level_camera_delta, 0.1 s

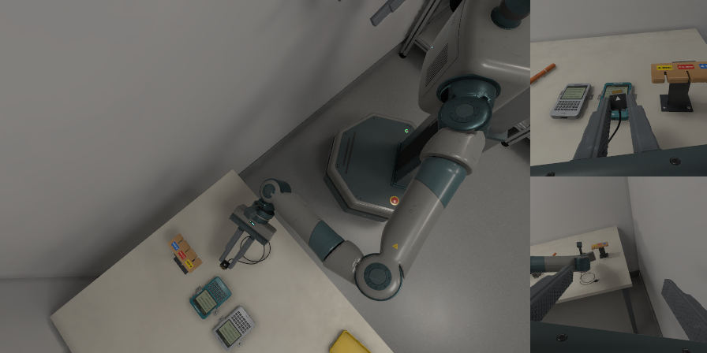R 207 625 600, -70 44 -56, -46 31 83, 128. L -128 996 28, -55 44 -71, -79 1 62, 23. Camera 1121, -2 96 28, 100 2 0

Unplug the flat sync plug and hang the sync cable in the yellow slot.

R500500500500500500500 L494493509497498503477
